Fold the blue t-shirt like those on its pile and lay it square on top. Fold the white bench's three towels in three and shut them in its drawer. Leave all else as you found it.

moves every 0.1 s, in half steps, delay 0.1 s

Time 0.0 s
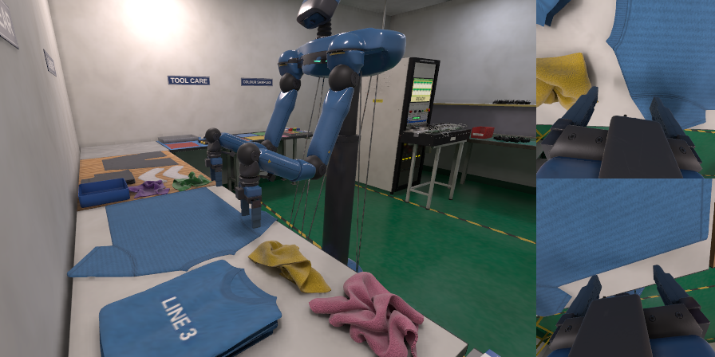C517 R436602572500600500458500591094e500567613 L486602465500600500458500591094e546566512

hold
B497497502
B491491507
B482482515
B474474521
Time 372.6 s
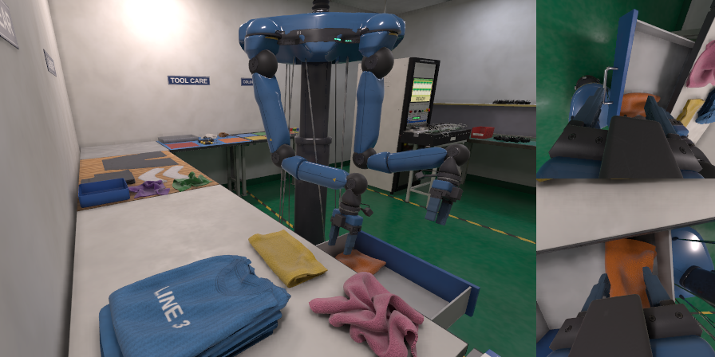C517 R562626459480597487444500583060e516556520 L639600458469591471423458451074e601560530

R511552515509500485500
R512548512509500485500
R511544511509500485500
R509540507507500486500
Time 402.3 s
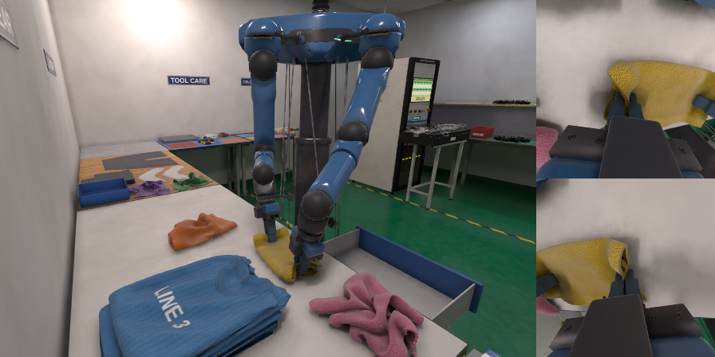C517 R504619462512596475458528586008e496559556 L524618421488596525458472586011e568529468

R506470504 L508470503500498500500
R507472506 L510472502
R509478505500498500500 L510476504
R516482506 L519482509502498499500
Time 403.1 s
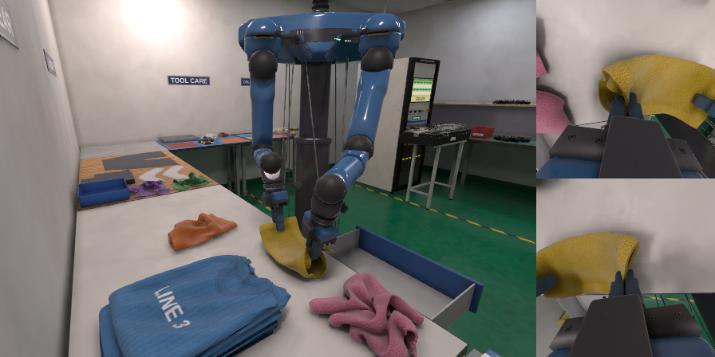C517 R512609465513596475455528585007e494558558 L534609424487596524455472585010e577542479

R570490520499496498500 L576490524
R571494518 L575494523502498499500
R567496515500496500500 L572498517502496499500
R569498510 L572500511
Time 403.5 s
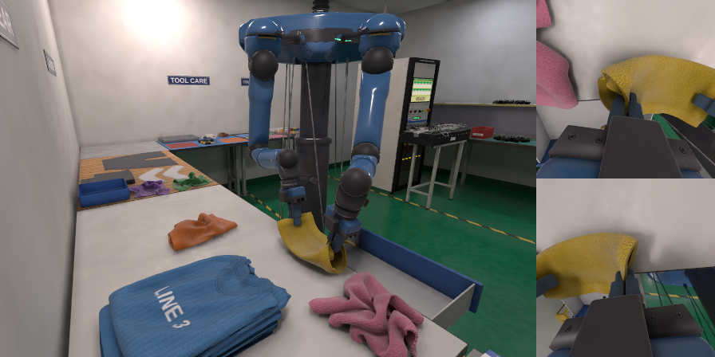C517 R528607469513596475453528584007e489558558 L550607429486596524453472584010e587550489

R571500504500496500500 L577500507500498500500
R577502498501496497500 L582502500500496500500
R581502492501496497500 L587504496
R581502487500496500500 L587502489499496498500
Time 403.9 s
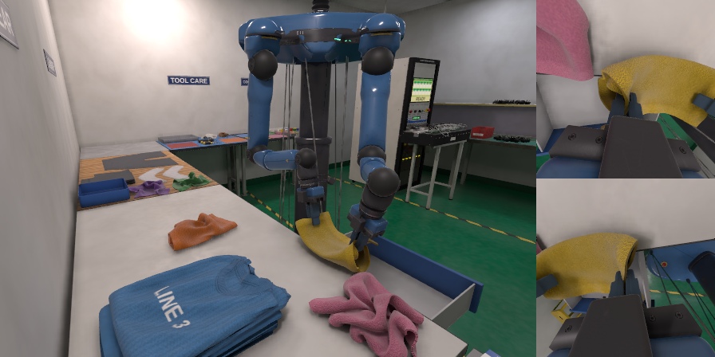C517 R544608470514596476451528583007e489559549 L568607430485596524451472582010e595553494

R578502484500496500500 L581504487
R568502480499496498500 L572504485500496500500
R556502478499496498500 L559504481
R543504479500496500500 L546506480499498498500
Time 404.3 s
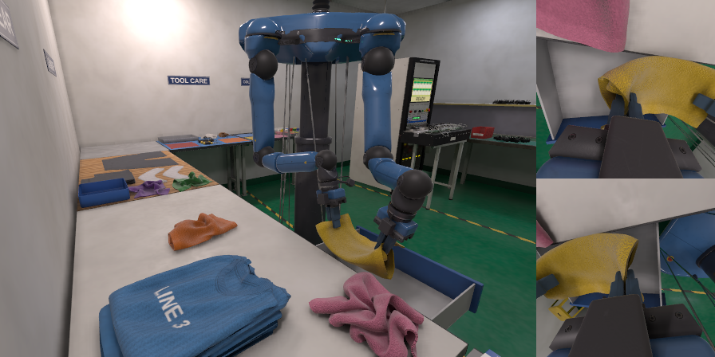C517 R560608465515596476449528581007e496560538 L586608427484596523449472581010e600554493

R532508478500496500500 L537508480499498498500
R526510478499496498500 L530510479
R522510480 L524510481500498500500
R512506488500498500500 L512506488
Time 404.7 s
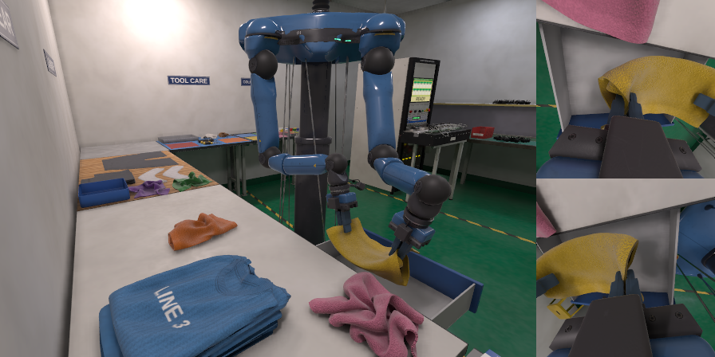C517 R568610461515596477447528580007e503560532 L593610422485596523448472581010e603552489

L503502497
hold
R498500501
hold
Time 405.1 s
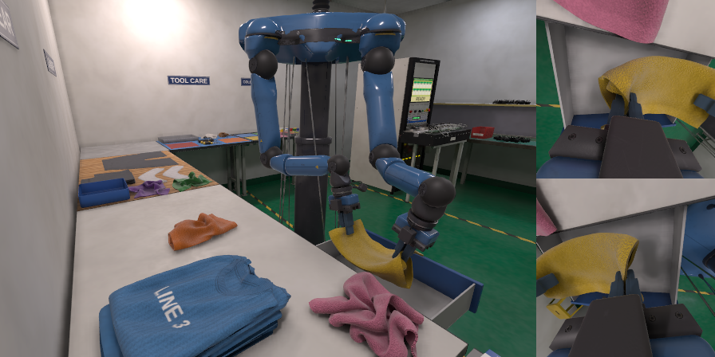C517 R569611459515596477447528580007e504560530 L595611421484596523447472580010e604551487

hold
hold
hold
L498498501
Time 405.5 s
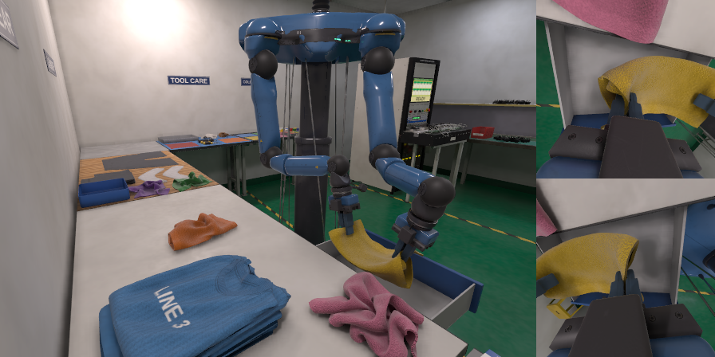C517 R569611459515596477447528580007e504560530 L594611421484596523447472580010e603551488

hold
hold
L500500500
R500502500 L500504500
R500514500e500514500 L500514500e500514500
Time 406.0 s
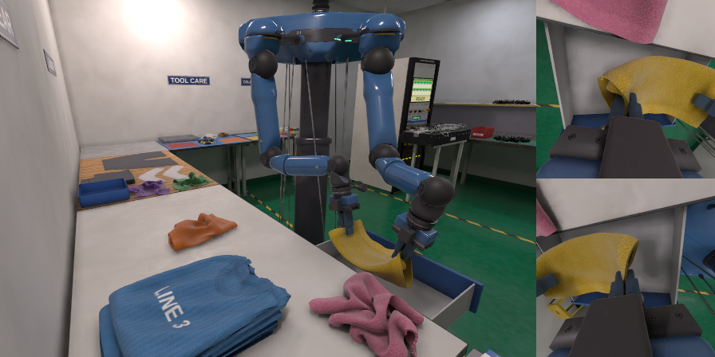C517 R569611459515596477447528580007e504560530 L594611421484596523447472580010e603551488

R500530500e500532500 L500528500e500532500
R500542500e500542500 L500542500e500542500
R500550500e500542500 L500550500e500542500
R500548500e498540501 L500548500e500540500
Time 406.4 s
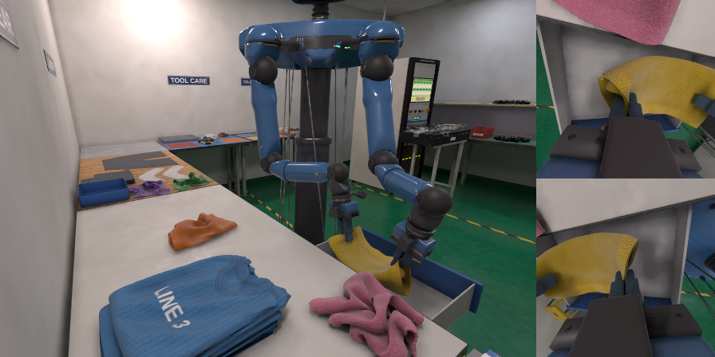C517 R569619459515596477447528580007e504565530 L594619421484596523447472580010e603557488

R501540502e498540501 L500540500e500540500
R501538502e500540500 L500538500e500540500
R498538501e500540500 L500538500e500540500
R500536500e500540500 L500538500e500540500
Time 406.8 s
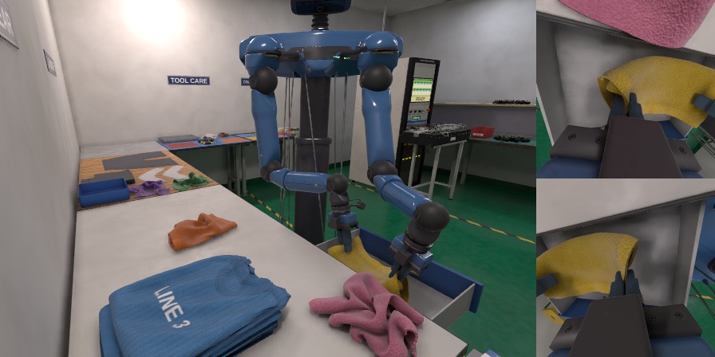C517 R569629459515596477447528580007e504575530 L594629421484596523447472580010e603566487

R500536500e500540500 L500536500e500540500
R500530500e500540500 L500528500e500540500
R500516500e500528500 L500516500e500528500
hold
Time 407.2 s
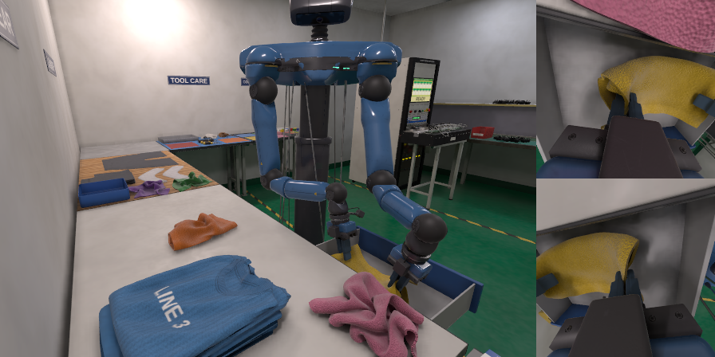C517 R569636459515596477447528580007e504584530 L594636421484596523447472580010e603575487

hold
hold
hold
hold
R495510489 L495510489
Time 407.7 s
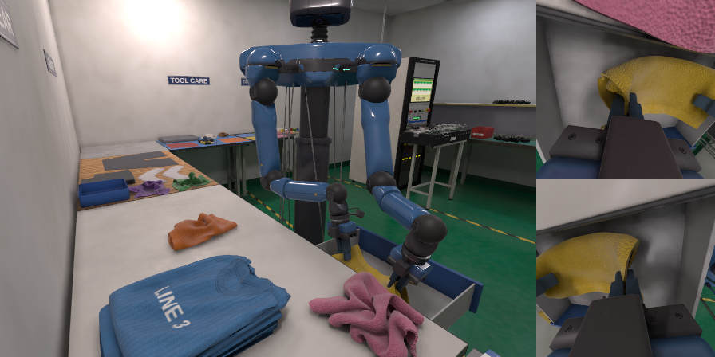C517 R569636459515596477447528580007e504585530 L594636421484596523447472580010e603576487

R491518478 L491518478
R490522476 L490520476499498498500
R491522480500498500500 L492522482
R495520487 L495522487
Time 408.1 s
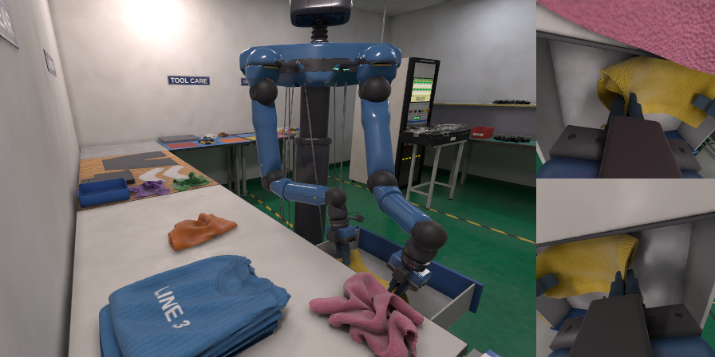C517 R567639456515596477447528580007e505585529 L593639417485596523447472580010e603574483

R497520493 L497520493500500500500
R497520497 L498520494
R497520497 L498520494
R497522497 L498520496
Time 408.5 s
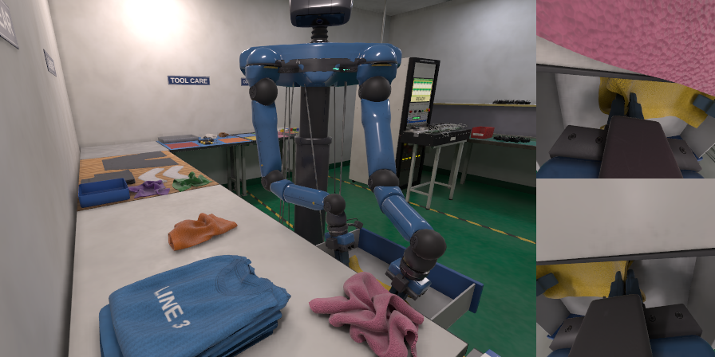C517 R566644453516596477446528580007e505584528 L592644415485596523446472580010e602572480

R498520496 L498520496
R497520499 L499520498
R500518500 L498518501
R498512501 L498512501
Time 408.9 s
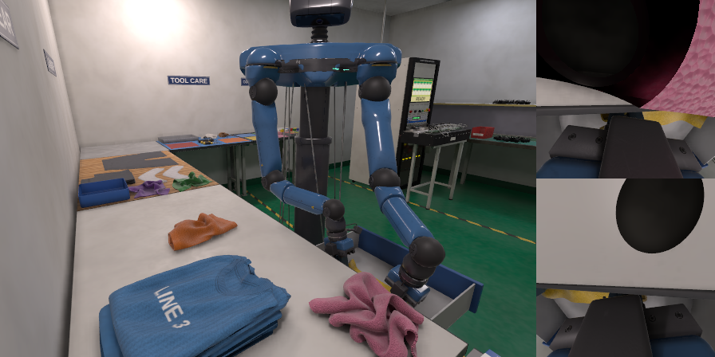C517 R566649453516596477447528580007e506584527 L591649414485596523446472580010e602571478

hold
R500504500
hold
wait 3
R500502500503500503507 L500502500497500499510
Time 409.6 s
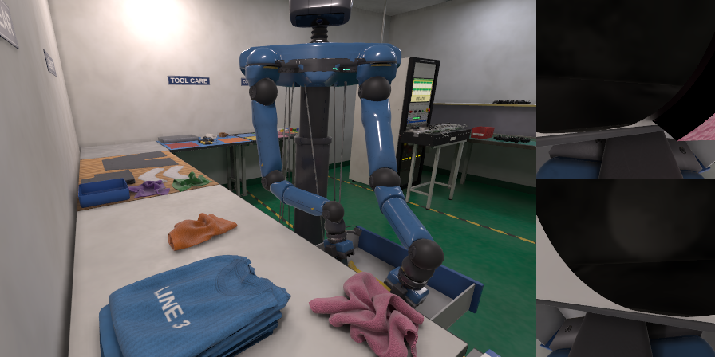C517 R566650453516596477447528580007e506584527 L591650414485596523446473580010e602570477

R500502500506500504518 L500502500495500498515
R499502503509500505500 L502502499493500494500
R497502503509500507520 L503502497491500493527
R496500506510500509500 L506500493488500492500
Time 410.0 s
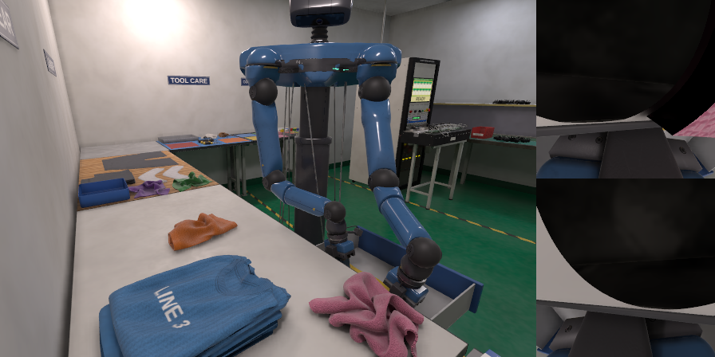C517 R565650453513597481446524581025e507584526 L591650414487597520446476581025e602572480

R493500509513500510512 L507500491487500490512
R492500512512500508500 L508500488488500492500
R493498509509500507511 L507502491491500495512
R492500512507500506500 L507500491494500496500
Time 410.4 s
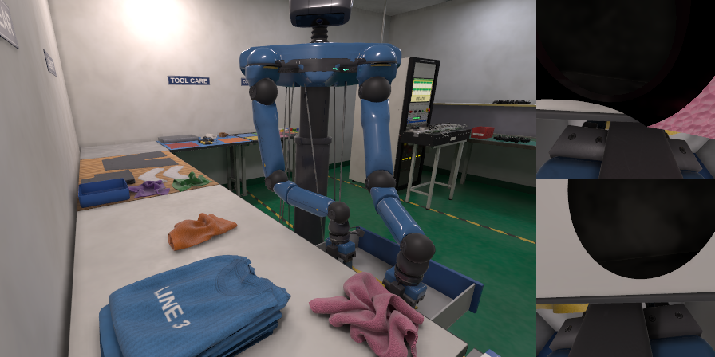C517 R564650455507599489445513582049e509583523 L593650412493599511445487582049e601574484

R492500512505500502512 L507500491497500497511
R492500512505500502500 L508500488497500497500
R493500509503500503500 L508500488497500497500
R493500509 L507500491497500497500
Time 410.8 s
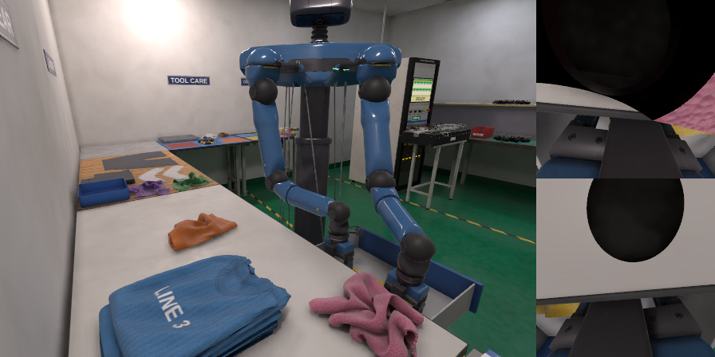C517 R562650457504600494445508583072e509583523 L594650410496600507444491583072e601574483

R494496511503500501500 L508496492
R499472509 L507472497497500499500
R505446507 L507446501
R507434506 L507434506
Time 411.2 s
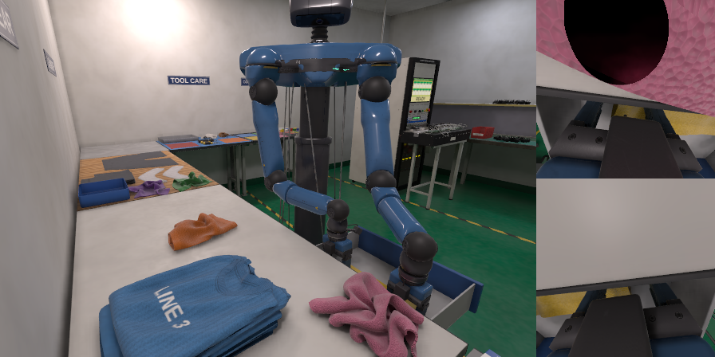C517 R561648460504600495445506583072e508583524 L596647408497600505444494583072e601574483

R507432506 L509432505
R509432505 L509434505
R508438503 L506438504
R505464502 L503462503
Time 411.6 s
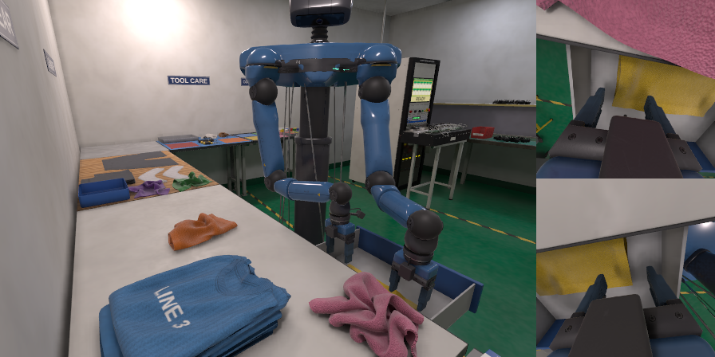C517 R563633461504600495445506583072e509583524 L598633409497600505444494583072e602576486

R501490502
hold
hold
R492472492492504497500 L489472489493508499500
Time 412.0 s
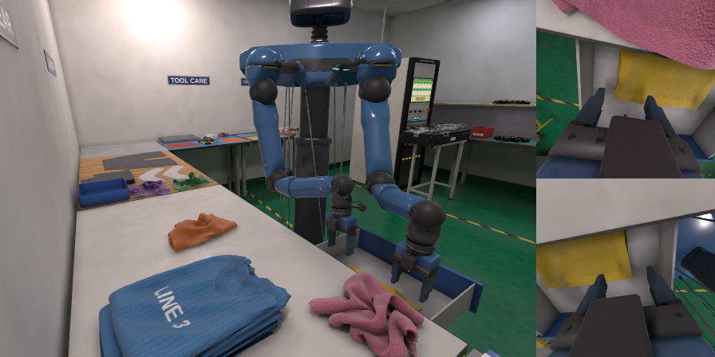C517 R564628461504600495445506583072e510583523 L598628410497600505444494583072e602576486

R484444483484506494497 L480444478486516497497
R480436483483508492500 L476434475485518495500
R480438483483508492500 L478436474485518495500
R479438481483508492500 L478438473483518496500
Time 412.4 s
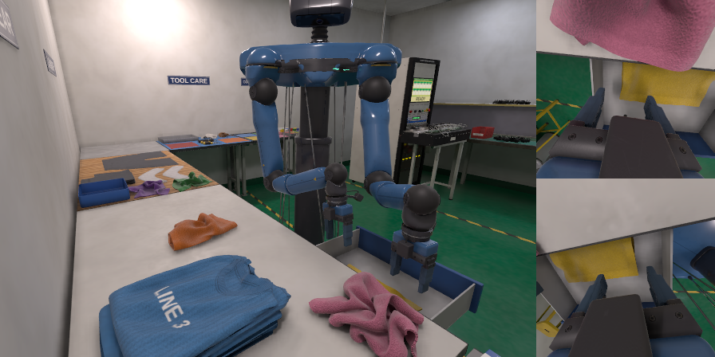C517 R560616458508598484449518584072e508584525 L594616405499600496454504589072e601575486

R481438480483508492497 L478438474485518495500
R483438481482508494500 L478438474485520495497
R481438482482508494500 L478438473483518496496
R481438482483508492500 L478438474483518496500
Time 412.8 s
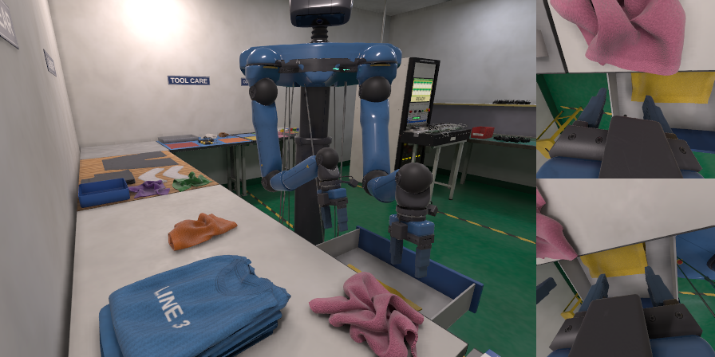C517 R556602454512595471456532584066e506584526 L589602399501599483468516593065e598574483

R481438482483508492497 L478436474485518495500
R481438482483508492500 L478436474485518495500
R481438480483508492500 L478438474485518495497
R481438480482508493500 L478438473483518496500
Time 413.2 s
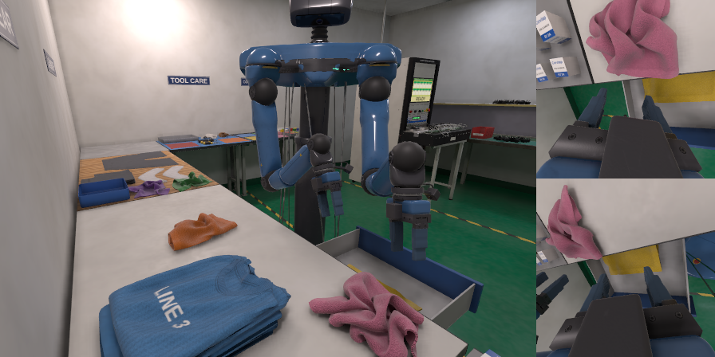C517 R552588449516589458464545581063e505584526 L584588393501596471482529594062e596571480

R482442484484506494500 L479442476485518495500
R489464489490504496500 L487464486490512498500
R497488497 L496488495
hold
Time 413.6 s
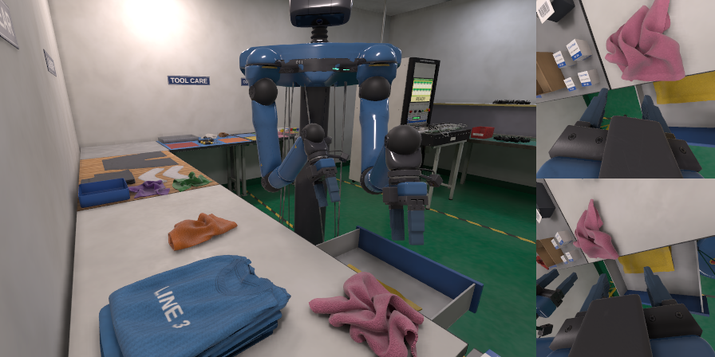C517 R548578446518584449469554578063e506584525 L580578389500593463493537592062e593569476

hold
hold
R500500500 B500499494
B499498485
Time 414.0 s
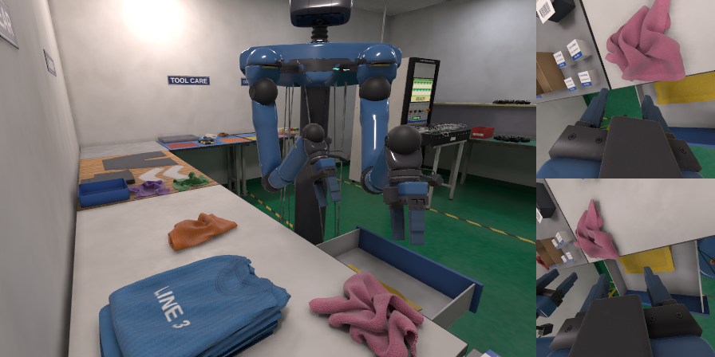C517 R548578447518584449469554578063e505584525 L580578389499593463493537592062e593569476

B499496474
B498495465
B498493455
B497492447
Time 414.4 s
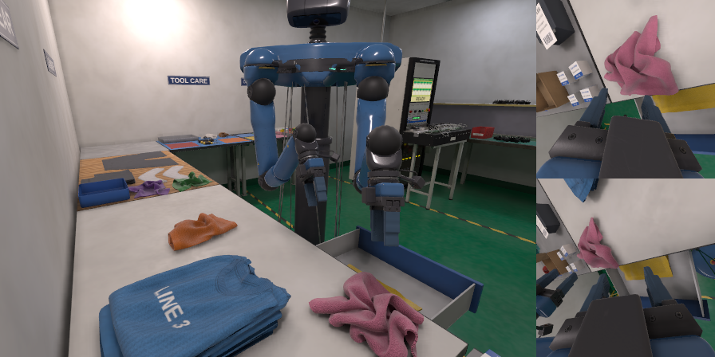C517 R537579448513584447476554580063e502584529 L564578388496593463501537593062e586569474

B497492440
B497491434
B497490429
B496490426
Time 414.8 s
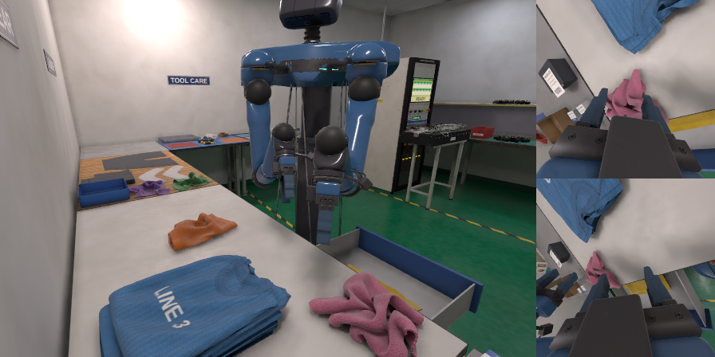C517 R513578455502584446492554584063e495584540 L528578391489593464519537591062e567569471

B496490424
B496490423
B496490424
B496490426
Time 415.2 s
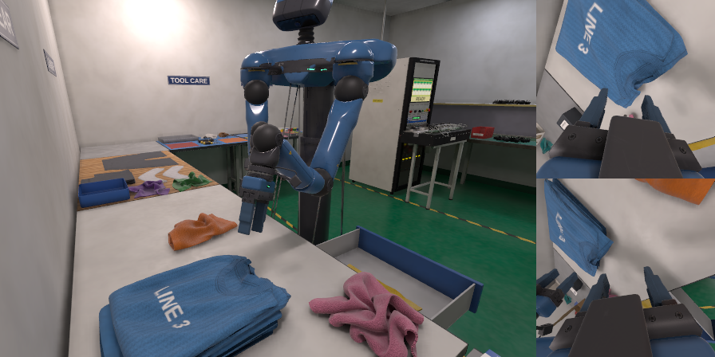C517 R487579469490584447512554583063e489584556 L485578404481593468540537584062e543569472

B497490430
B497491435
B497492442
B498493449
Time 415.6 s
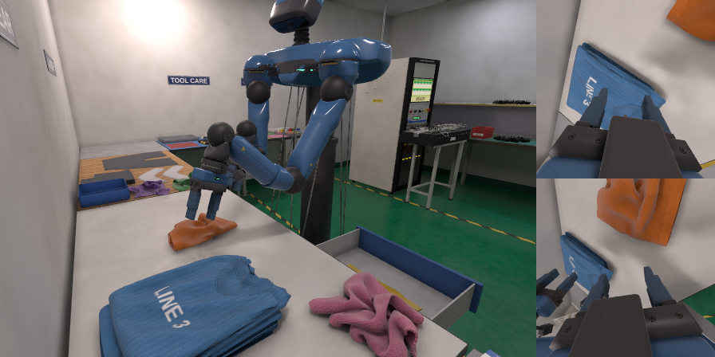C517 R466579487479584450529554579063e488584572 L451578423475593473557537573062e522569478

B498494458
B498495467
B499497477
B500499488
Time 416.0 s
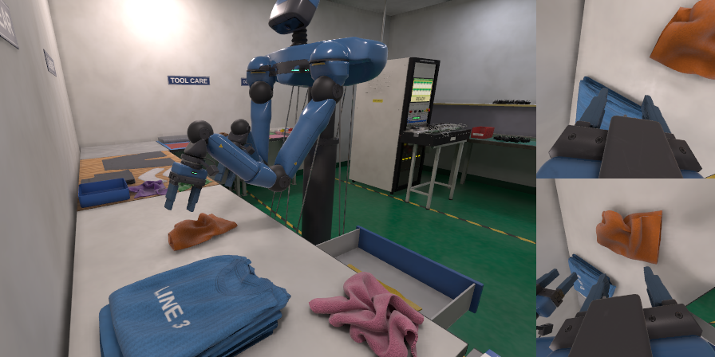C517 R457578499473584453539554574063e488584582 L434578438471593476565537566062e509569484

hold
hold
hold
hold
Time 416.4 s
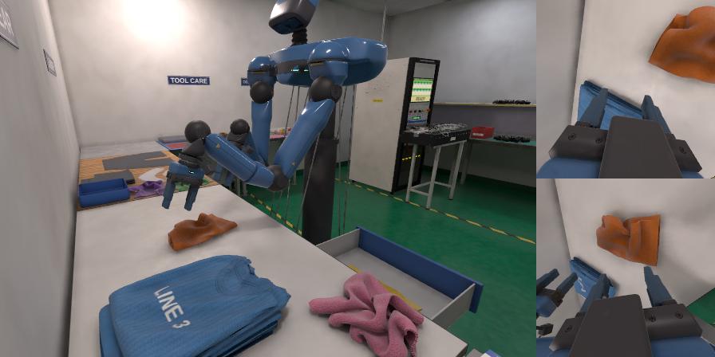C517 R456579500472584453540554574063e488584583 L433578439471593476566537565062e507569485

hold
R497534499507502495497 L492506506501502497500
R497568497513506490500 L484514509502502495500
R495578498515506489500 L482516510504502494500
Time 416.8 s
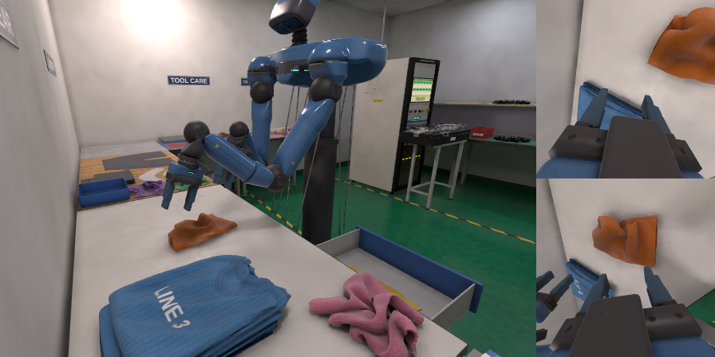C517 R456584500474586457542551575063e488584584 L431579440472593477567536565062e507569485

R497572497513506490495 L482514510505504496500
R497568499513506490500 L482514510505504496500
R497562499513506490500 L485512511504504494500
R497556499515506489500 L485512511504504494500
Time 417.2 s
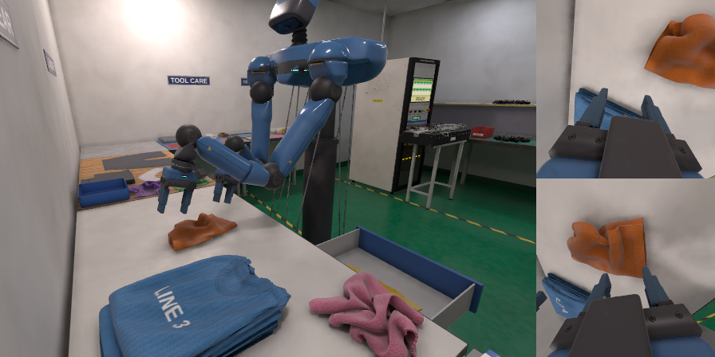C517 R455600499479592468549539578057e488584585 L427583442476595481570531564062e504567485

R499552498515506489500 L484514509504502494500
R500548500512504493500 L484514509504502494500
R500544500510500493500 L484512509503504497500
R500540500510500493500 L485512511503504497500
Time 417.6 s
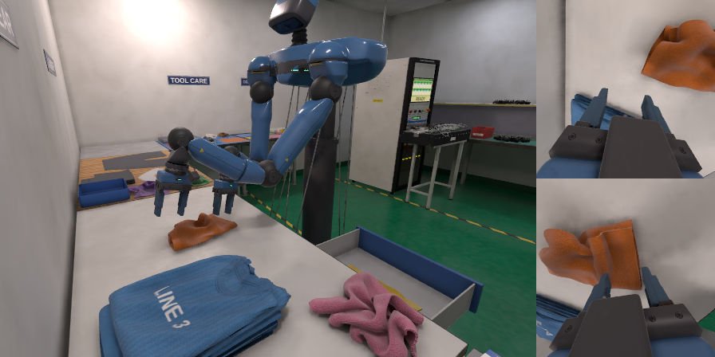C517 R455612499485596478554527580057e487584583 L424586444480597484573526563062e501564484

R500536500508500494500 L487512510504504494500
R500532500508500494500 L487510510504502494500
R500526500508500494492 L488510507504502494500
R501516502507500495500 L488512507504504494500
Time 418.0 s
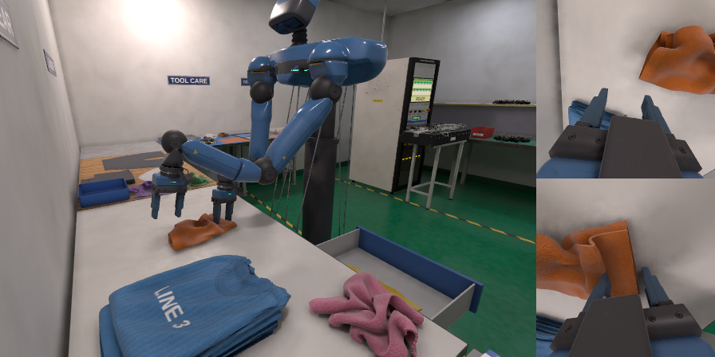C517 R455620499489598485555518581057e486583581 L421589446483598487575521562062e498562484

R501506502502500499485 L489510509505504496500
R499502498498500501500 L491510508505504496500
R498502494496500502478 L491510508502502495500
R496504495496500502500 L491508508502502495500
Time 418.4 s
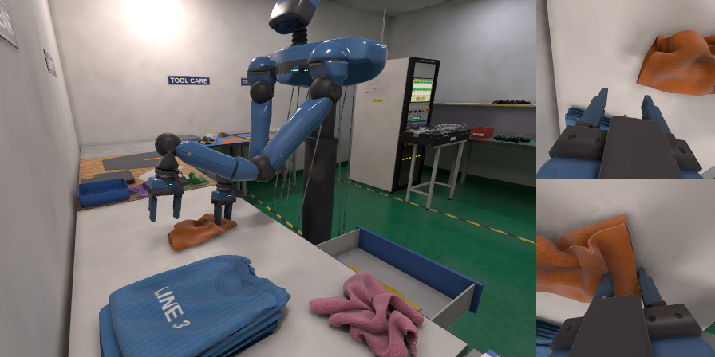C517 R454620498490598485556518581038e486583580 L419591448487599491578516561062e495559484

R496504495497500503490 L491508508504504494500
R495502493495500504490 L492508508504504494500
R496504495493500505493 L492508506505504496500
R496504495492500506500 L492508506505504496500
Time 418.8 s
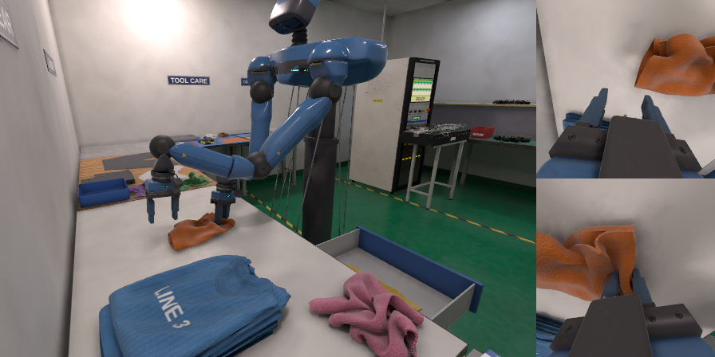C517 R453620497487597482555522581020e486583580 L417593450492599494580511559062e492557484

R496504495492500506491 L494508507504502494500
R494504492488500507500 L496506506
R495506493488500507493 L495506504501500497500
R495504493492500506493 L495506504503502497500
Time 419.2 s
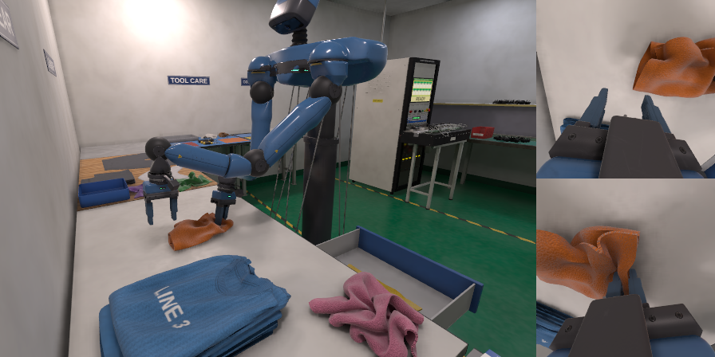C517 R452620496482595474554532578011e488584584 L415595451495600496581506558062e490554483

R495504493497500503495 L496506506
R497504497500500500495 L496506506501500497500
L496508506503500497500
L495506504503500497500
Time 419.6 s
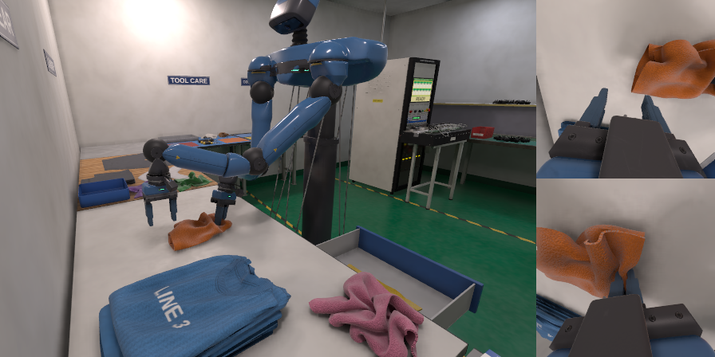C517 R452620495481594471553535577008e488584585 L415596452497600498582504558062e489553483

R501506502 L496504506501500497500
R508504499502508499500 L497504508501502497500
R516502496502516499500 L496506506503502497500
R522500495500518500500 L496506506
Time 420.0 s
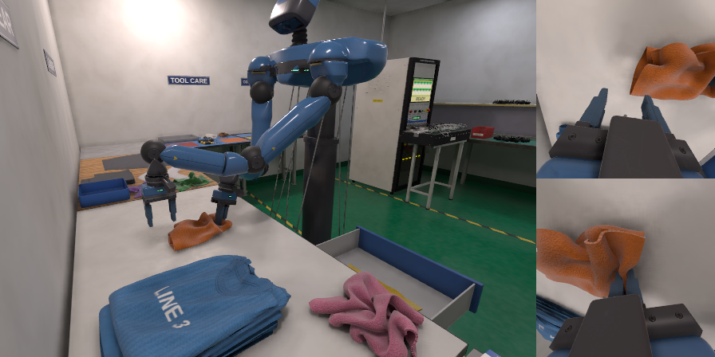C517 R453620494479594472556534575008e488584584 L414597454499600499582501557062e488552484

R522498495500518500500 L498504505501500497500
R523496497500516500500 L499504507501500497500
R522496500500516500500 L498504505503500497500
R520498502500518500500 L500504504
